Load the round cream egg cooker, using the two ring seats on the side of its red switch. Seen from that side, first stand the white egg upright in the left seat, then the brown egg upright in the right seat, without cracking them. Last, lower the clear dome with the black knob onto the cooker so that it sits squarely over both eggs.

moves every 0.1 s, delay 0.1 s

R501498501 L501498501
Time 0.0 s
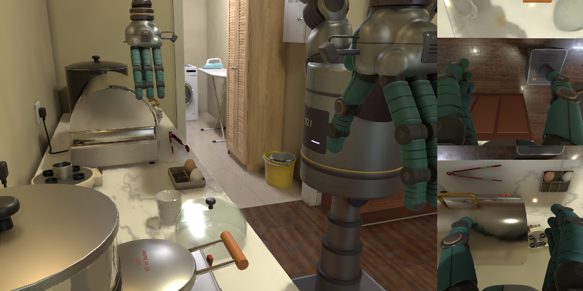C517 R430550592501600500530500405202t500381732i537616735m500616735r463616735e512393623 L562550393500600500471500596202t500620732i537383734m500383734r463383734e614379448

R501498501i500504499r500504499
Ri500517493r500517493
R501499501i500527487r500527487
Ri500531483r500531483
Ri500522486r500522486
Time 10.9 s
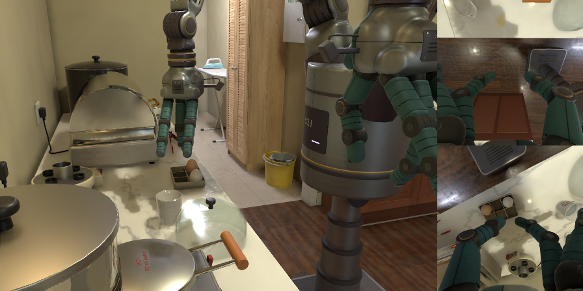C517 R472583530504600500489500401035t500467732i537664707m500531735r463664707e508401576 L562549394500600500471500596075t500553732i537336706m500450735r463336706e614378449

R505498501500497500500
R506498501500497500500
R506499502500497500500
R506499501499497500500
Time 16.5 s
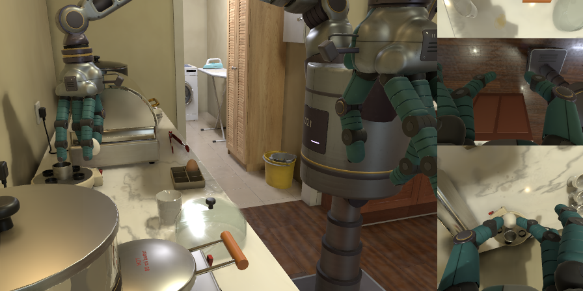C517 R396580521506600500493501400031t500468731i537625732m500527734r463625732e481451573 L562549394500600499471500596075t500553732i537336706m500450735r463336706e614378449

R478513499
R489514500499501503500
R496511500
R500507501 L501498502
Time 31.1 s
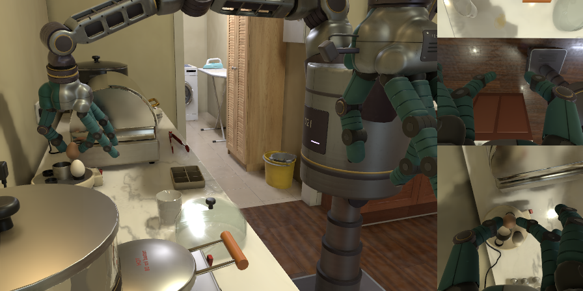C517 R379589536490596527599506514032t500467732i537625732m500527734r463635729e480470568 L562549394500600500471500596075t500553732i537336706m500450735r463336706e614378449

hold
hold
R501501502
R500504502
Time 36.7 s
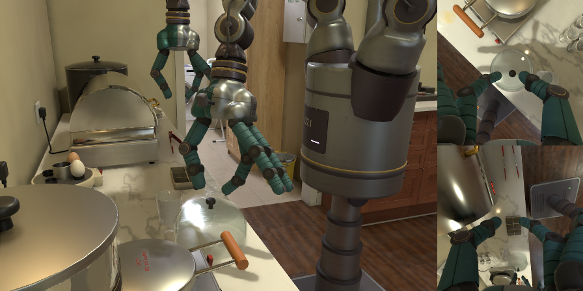C517 R461553587499600500599501513045t500462732i537664707m500535735r463661710e523391645 L494583450486595473411500545045t500538732i537336706m500465734r463336706e536397505

hold
R501498500500500499500
hold
hold
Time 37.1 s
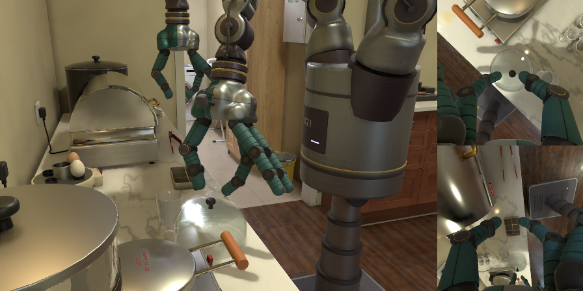C517 R461553587500600500599500513045t500462732i537664707m500535735r463661710e523391645 L494583450486595473411500545045t500538732i537336706m500465734r463336706e536397505

hold
L501499499
R501499498 L501499498
R501499497 L502499497
R502498497
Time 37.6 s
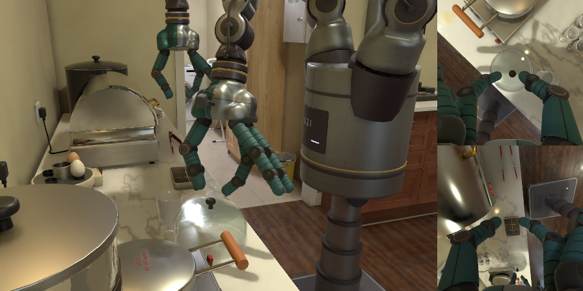C517 R461553587500600500599500513045t500462732i537664707m500535735r463661710e522392645 L494583449486595473411500545045t500538732i537336706m500465734r463336706e536397504

hold
L502499499
hold
L501500500t500496500m500504500
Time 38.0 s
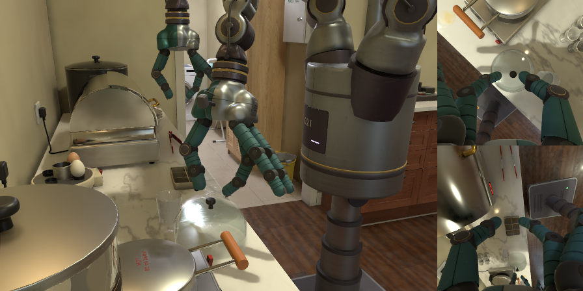C517 R461553586500600500599500513045t500462732i537664707m500535735r463661710e522392645 L494583449486595473411500545045t500538732i537336706m500465734r463336706e536397504

L500504501t500495499i500501501m500506499r500502501
L499509502t500499500i500499500m500501500r500499500
L498514502t500497499i500500501m500504499r500499500
L498516502t500488497i500506505m500516495r500505505
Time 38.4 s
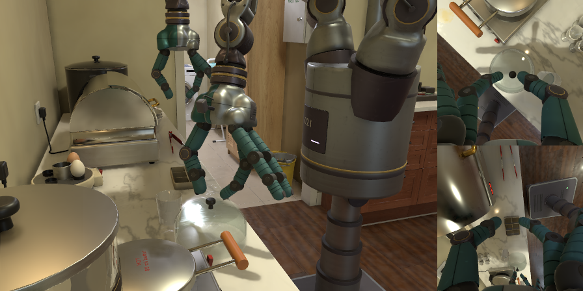C517 R461553586500600500599500513045t500462732i537664707m500535735r463661710e522392645 L493588450486595473411500545037t500535732i537336706m500469734r463335706e532401505

L499514501t500499500i500501500m500501500r500501501
L500508500i500498498m500495502r500498498
L502503499
hold
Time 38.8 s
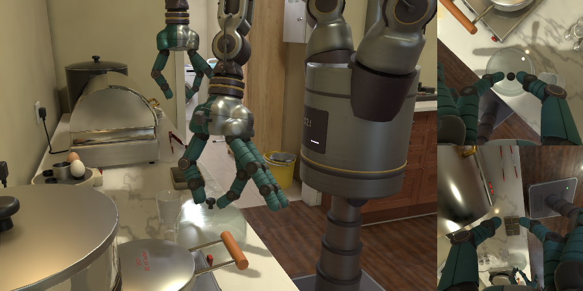C517 R461553586500600500599500513045t500462732i537664707m500535735r463661710e522392645 L492592450486595473411500545034t500532731i537336707m500470734r463339709e528405507

hold
L501498500
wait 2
L500498500
hold
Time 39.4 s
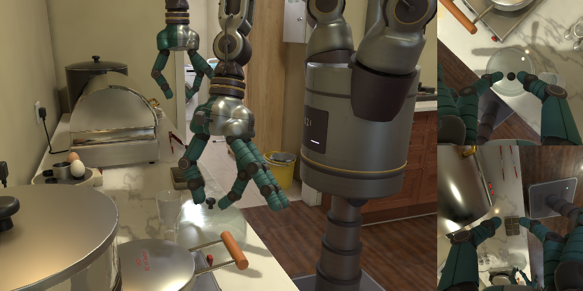C517 R461553586500600500599500513045t500462732i537664707m500535735r463661710e522392645 L492592450486595473411500545035t500533732i537336706m500469734r463339709e529405507

hold
hold
L501500500t500497500m500504500r500497497
Lt500496500m500505500
Lt500496500m500505500
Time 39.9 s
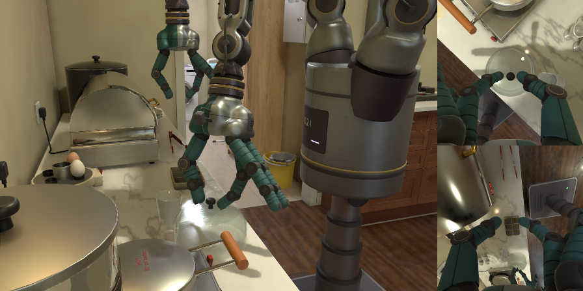C517 R461553586500600500599500513045t500462732i537664707m500535735r463661710e522392645 L492592450486595473411500545030t500531732i537336706m500472734r463339710e528405507

Lt500496500m500505500
Lt500496500m500505500
Lt500496500m500505500
Lt500496500m500505500
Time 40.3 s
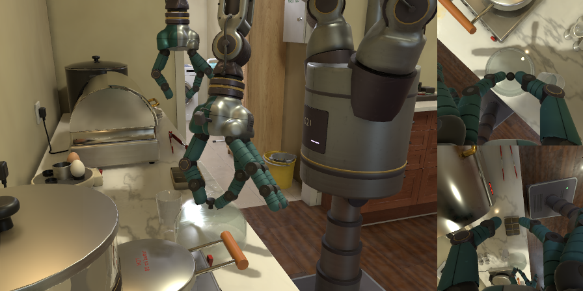C517 R461553586500600500599500513045t500462732i537664707m500535735r463661710e522392645 L492592450486595473411500545019t500526732i537336706m500478735r463339710e528405507

Lt500499500m500501500
Lt500496498i500504504m500508496r500499499
Lt500491496i500510508m500515493r500504503
Lt500488495i500510508m500519492r500509507
Li500510508r500510507
Li500510507r500506505
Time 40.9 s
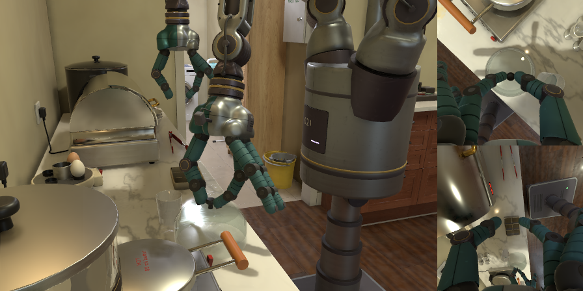C517 R461553586500600500599500513045t500462732i537664707m500535735r463661710e522392645 L492593450486595473411500545017t500525731i537345714m500480734r463351719e528406507

Li500511507r500502501
L501497500i500511507r500500499
L501492500i500511507r500502501
L501485499i500511506r500508505
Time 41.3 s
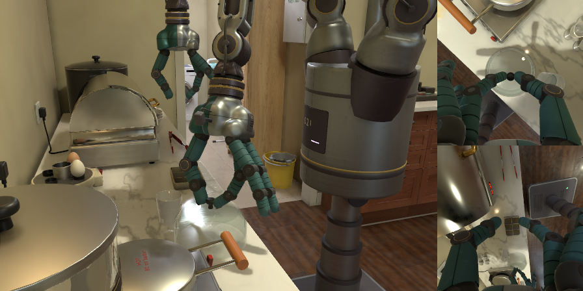C517 R461553586500600500599500513045t500462732i537664707m500535735r463661710e522392645 L492592450486595473411500545017t500525731i537359723m500480734r463358723e529405507

L502471499i500511506r500509505
L501459500i500510505r500506504e527471495
L500453501i500508504r500504502
L499451503
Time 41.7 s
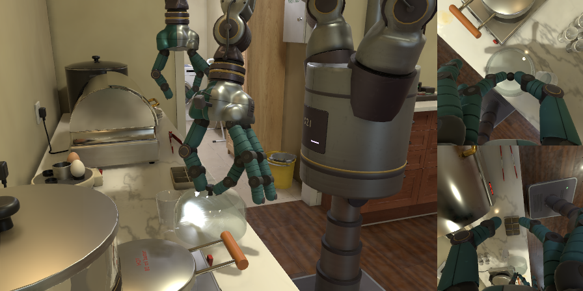C517 R461553586500600500599500513045t500462732i537664707m500535735r463661710e522392645 L492580450486595472411500545017t500525731i537372731m500480734r463365728e540393506

L494453505500501499500e529474505
L489462507500501499500r500502501e521483508
L481475512500502499500
L475488515499503499500
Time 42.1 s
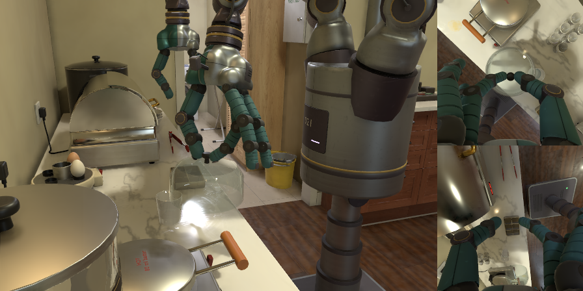C517 R461553586500600500599500513045t500462732i537664707m500535735r463661710e522392645 L488561453485595473412499547017t500525731i537375732m500480734r463368730e551383508

L467495520499504500500
L462498525500505501500
L459498528500506501500
R502498500 L457498529500506501500
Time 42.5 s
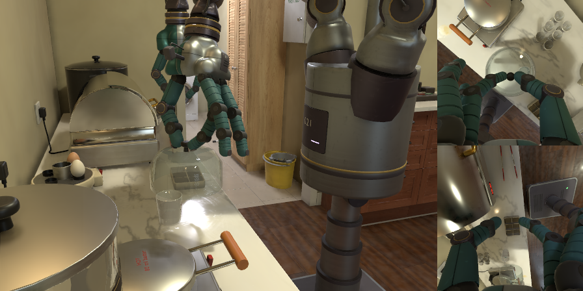C517 R461553586500600500599500513045t500462732i537664707m500535735r463661710e522392645 L473560462485595474415501552017t500525731i537375732m500480734r463369730e546387514

L456498530500506501500e482515506
L455498530501507501500e482516504
L454498529501507502500e482517505
L455498529501507502500e482519504
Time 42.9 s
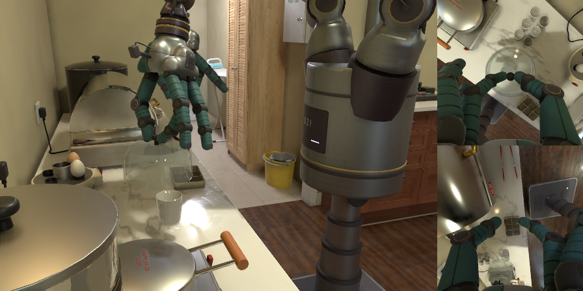C517 R461553586500600500599500513045t500462732i537664707m500535735r463661710e522391645 L452560475484595475420502560017t500525731i537375732m500480734r463369730e539394519

L456498529501507502500e482520505
L455498530501507502500e481521504
L455498530501506503500e481522504
L455498529501506503500e481524504
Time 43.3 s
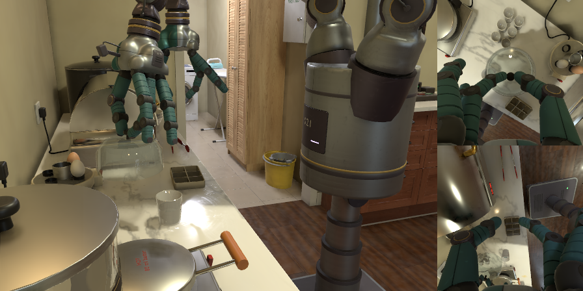C517 R461553586500600500599500513045t500462732i537664707m500535735r463661710e522391645 L432560488482595477426502567017t500525731i537375732m500480734r463369730e531403522

L455498529501507503500e480526504
L455497529501507502500e479528504
L455498529501507502500e479531504
L455498530501507503500e479534504
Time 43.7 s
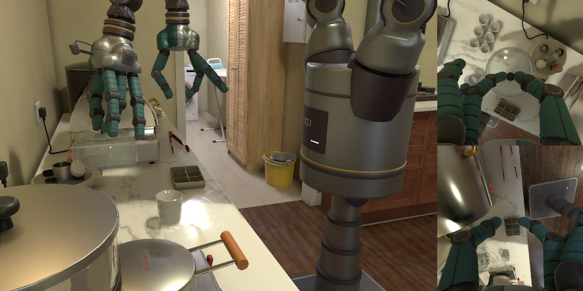C517 R461553586500600500599500513045t500462732i537664707m500535735r463661710e522391644 L411560501480596479432502573017t500525731i537375732m500480734r463369730e522416524

L455499529501507503500e479537503
L456498528501506503500e479541503
L459498526501506503500
L462499523501506503500
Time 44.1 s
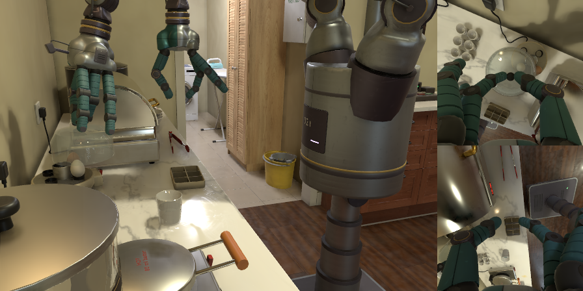C517 R461553586500600500599500513045t500462732i537664707m500535735r463661710e522391644 L391560514478596481439502579017t500525731i537375732m500480734r463369730e513434527

L468499520501505504500
L475500515501504504500
L482501511501503503500
L488501506501502503500
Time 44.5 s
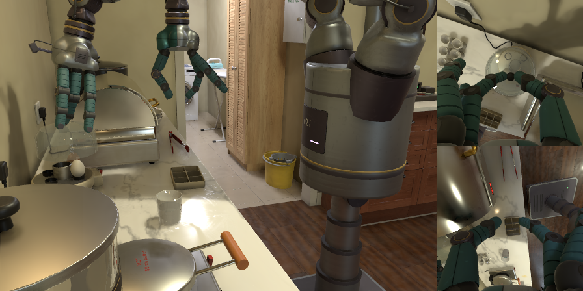C517 R461553586500600500599500513045t500462732i537664707m500535735r463661710e523391644 L378560523476596482444501583017t500525731i537375732m500480734r463369730e507451528

L494500502
L499499500500501502500
hold
hold
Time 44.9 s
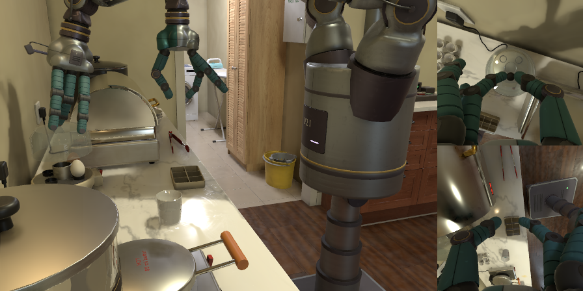C517 R461553586500600500599500513045t500462732i537664707m500535735r463661710e522391644 L375561524475595483445501584017t500525731i537375732m500480734r463369730e506453528

L502497499501500501500
hold
L502498499
L501501498
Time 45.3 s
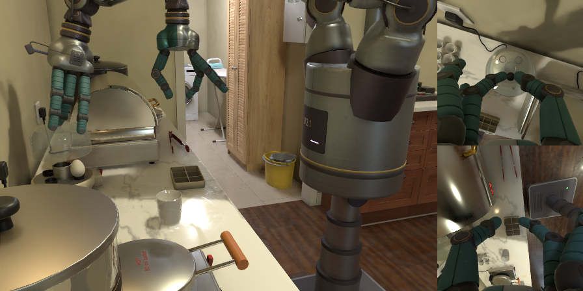C517 R461553586500600500599500513045t500462732i537664707m500535735r463661710e522391645 L375561524474595483445500584017t500525731i537375732m500480734r463369730e507452528

L499505497
L498512496
L499518495
L501523496
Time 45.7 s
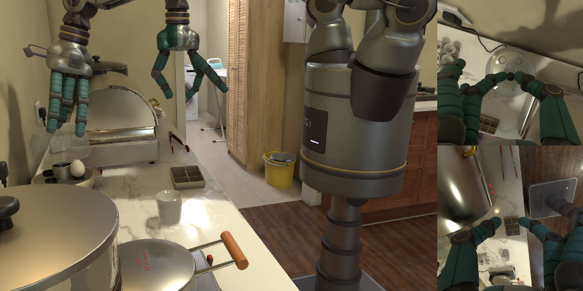C517 R461553586500600500599500513045t500462732i537664707m500535735r463661710e522391644 L373566523475595483445500584017t500525731i537375732m500480734r463369730e505459527

L501522498
L503522500
L503520500
L503514499
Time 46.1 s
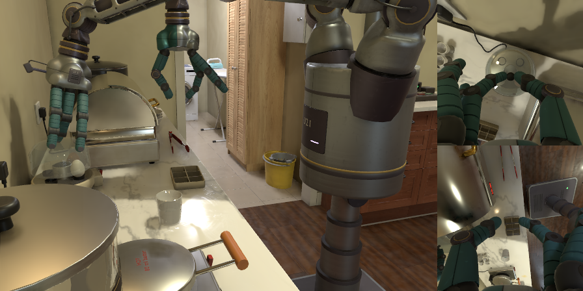C517 R461553586500600500599500513045t500462732i537664707m500535735r463661710e522391644 L373577523475595483445500584017t500525731i537375732m500480734r463369730e504466527

L502507499
L502502499
L503501499
hold
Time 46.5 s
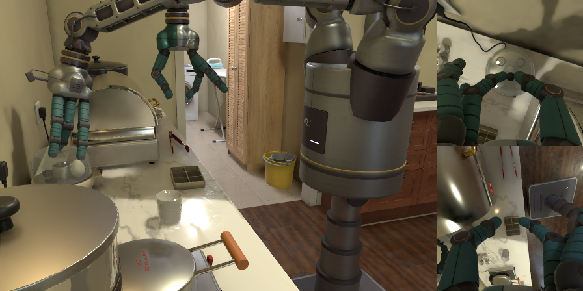C517 R461553586500600500599500513045t500462732i537664707m500535735r463661710e522391644 L373581523474595483445500584017t500525731i537375732m500480734r463369730e504468527

hold
hold
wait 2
L504497499
L505497499
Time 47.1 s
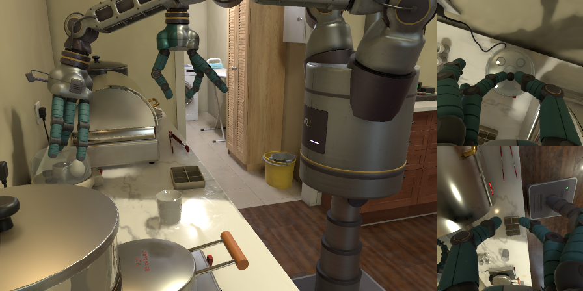C517 R461553586500600500599500513045t500462732i537664707m500535735r463661710e522391644 L373581523474595483445500584017t500525731i537375732m500480734r463369730e504467527

L505497499
hold
hold
L502498499t500490497m500515495r500501500
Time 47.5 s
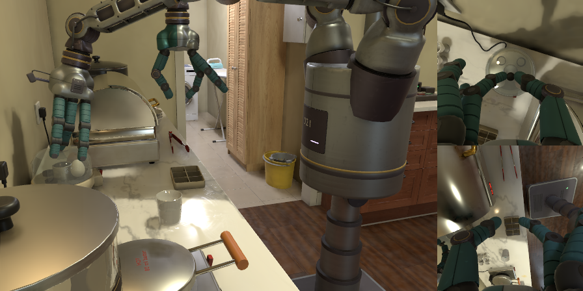C517 R461553586500600500599500513045t500462732i537664707m500535735r463661710e522391644 L374581523474595483445500584017t500525731i537375732m500480734r463369730e504466527

L502500499t500496499m500506498
Lt500501500m500499500r500499500
Lt500501500
Lt500502500m500499500
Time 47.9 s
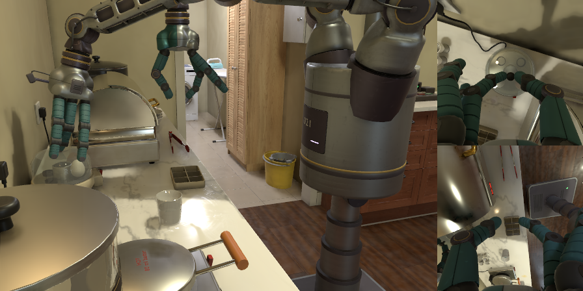C517 R461553586500600500599500513045t500462732i537664707m500535735r463661710e522391644 L373581523474595483445500584020t500526731i537375732m500478734r463369730e504467527

Lt500502500m500498500
Lt500504499m500497499
L503496499t500501499m500499499
L503488499t500507500i500485492m500492500r500488493
L503477499t500512501i500478488m500486501r500478485
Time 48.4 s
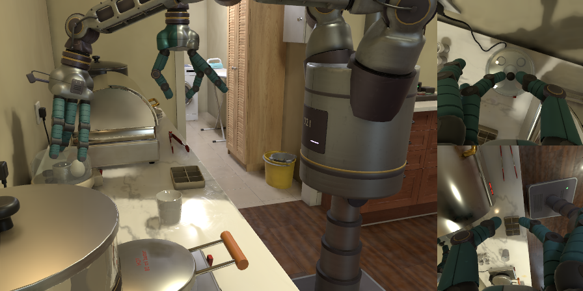C517 R461553586500600500599500513045t500462732i537664707m500535735r463661710e522391644 L374581523474595483445500584025t500529731i537375732m500476733r463368730e504465527

L506463499t500516501i500478487m500483501r500479485
L511454498t500511501i500479486r500481486
L520452498t500506500i500483487r500487490
L530456497i500488490r500492493
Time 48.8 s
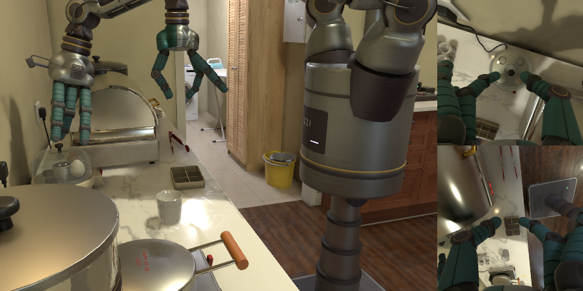C517 R461553586500600500599500513045t500462732i537664707m500535735r463661710e522391645 L376565522473595484445499584057t500544732i537346715m500459735r463342712e508446528

L536466497i500493494r500497497
L540479497r500498498
L542492496r500494494
L542497496r500494494
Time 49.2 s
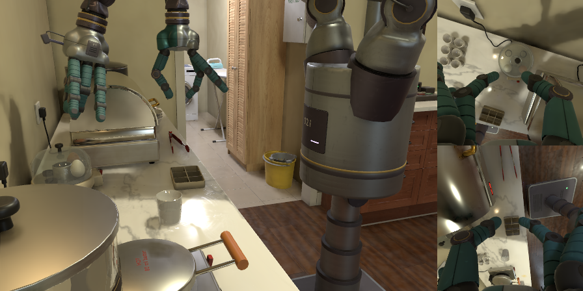C517 R461553586500600500599500513045t500462732i537664707m500535735r463661710e522392645 L391554522472595484446498584059t500545732i537336707m500458735r463340710e519421529

L535498497
L524498498r500494495
L513499498
Lr500497497
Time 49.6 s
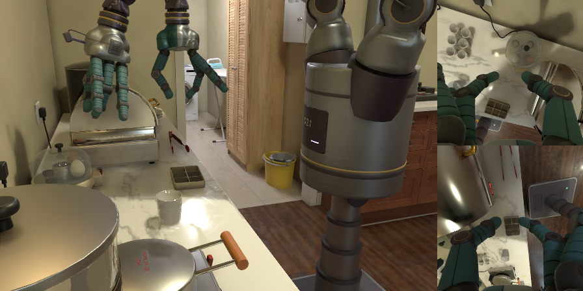C517 R461553586500600500599500513045t500462732i537664707m500535735r463661710e522392645 L404553521472595484446498584059t500545732i537336707m500458735r463337708e525413530

hold
hold
hold
L502497499
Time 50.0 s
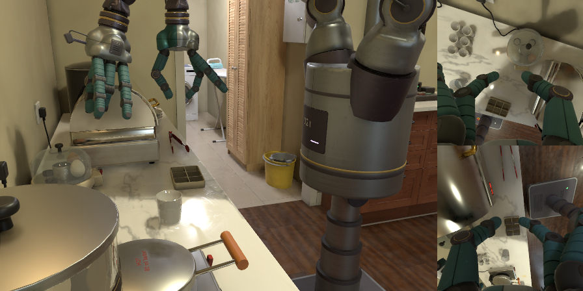C517 R461553586500600500599500513045t500462732i537664707m500535735r463661710e522392644 L404554521474595483445500584059t500545732i537336707m500458735r463336707e524414530

hold
L500497499
hold
hold
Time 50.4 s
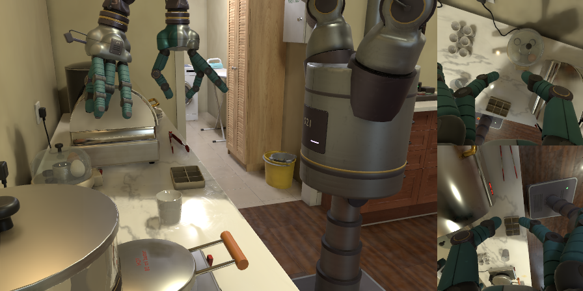C517 R461553586500600500599500513045t500462732i537664707m500535735r463661710e522391644 L404553521474595483445500584059t500545732i537336707m500458735r463336707e524414530

hold
hold
hold
hold
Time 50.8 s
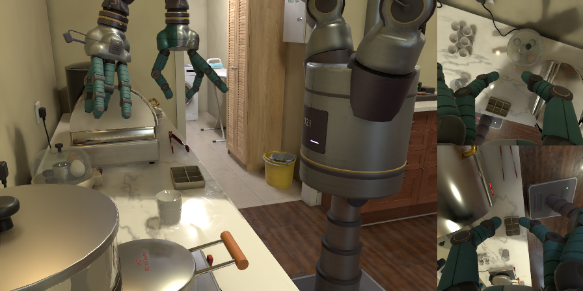C517 R461553586500600500599500513045t500462732i537664707m500535735r463661710e522392645 L404553521474595483445500584059t500545732i537336707m500458735r463336707e524414530

hold
hold
hold
hold
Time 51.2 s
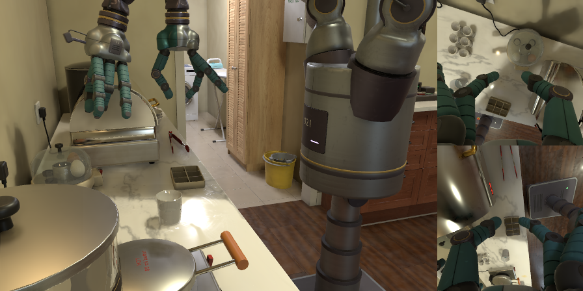C517 R461553586500600500599500513045t500462732i537664707m500535735r463661710e522392645 L404553521474595483445500584059t500545732i537336707m500458735r463336707e524414530

done
